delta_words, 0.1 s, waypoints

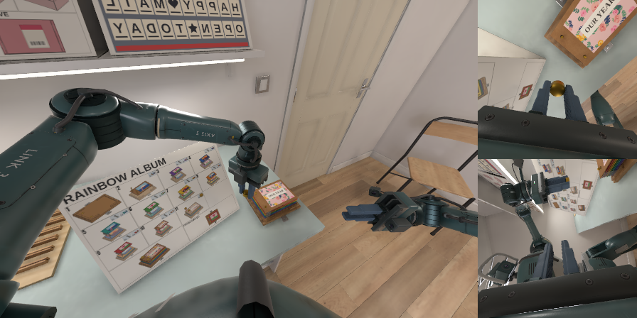R 282 359 226, -100 -2 -4, -2 100 1, 16. L 25 411 336, -1 100 -2, 78 -1 -63, 24. Base. Head 4 39. Camera 556, 0 63 78, 100 0 0

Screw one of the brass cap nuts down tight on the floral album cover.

R right 0 L right 7 down 6 away 7 ccw 14 tipleft 1 close 8 B500500500 E500499
